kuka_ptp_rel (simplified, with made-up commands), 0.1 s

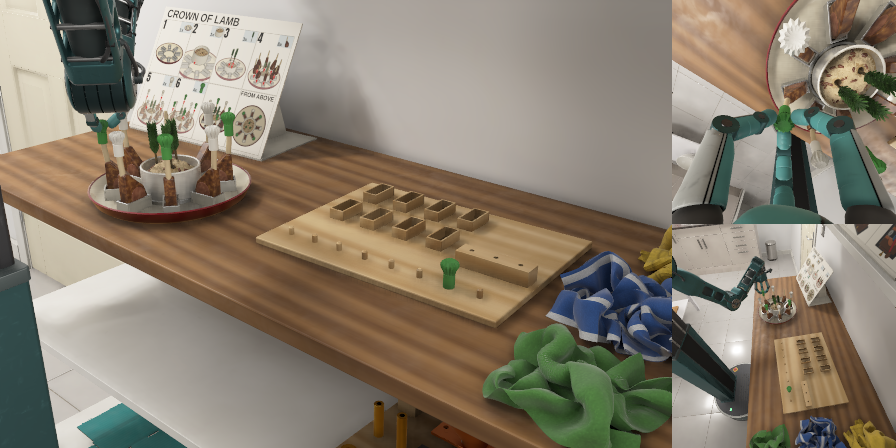R joints -49 28 89 30 -87 140, 355 406 1013, -3 2 -100, 11 -99 -2, 19, tips 0 -18 152, 16 9 152, -15 8 152. Torso joints 806. Base. Camera -402 -833 1415, 68 61 -40, 66 -75 -1

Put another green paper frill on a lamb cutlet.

GRIP(4.6)
SET_thumb({thumb_x 0.0, thumb_y -2.4, thumb_z 1.1})
SET_index({index_x 3.5, index_y 2.0, index_z 1.9})
SET_middle({middle_x -4.2, middle_y 2.8, middle_z 3.2})
